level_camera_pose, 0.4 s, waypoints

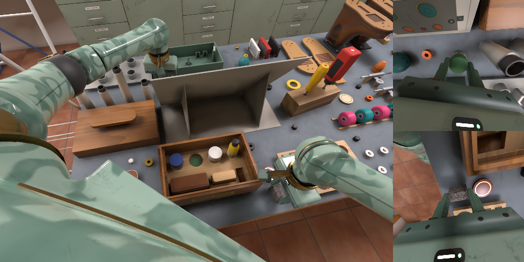R 231 534 142, -1 100 0, -23 0 97, 43. L -125 528 554, -1 100 0, -100 -1 8, 41. Base. Head 32 57. Camera 574, 0 84 54, 100 0 0
R558633286499600500477500597043 L469632389499600500400499508041 B500500500 E500500

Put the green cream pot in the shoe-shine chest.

R554612288499600499477501597037 L469632389499600500400499508035
